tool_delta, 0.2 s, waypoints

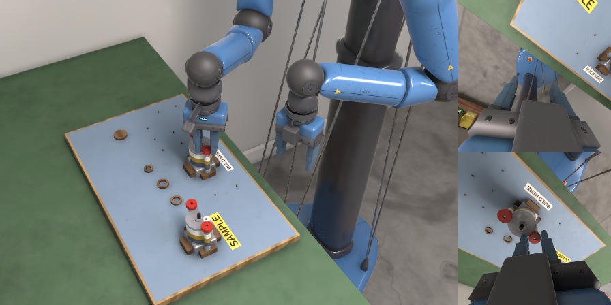R -53 879 928, -1 100 0, 99 1 -17, 28. L 153 867 881, 0 100 0, -81 0 59, 67. Base. Camera 1004, 0 70 72, 100 0 0

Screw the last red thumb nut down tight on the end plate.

R502499487500500500511 L500500500
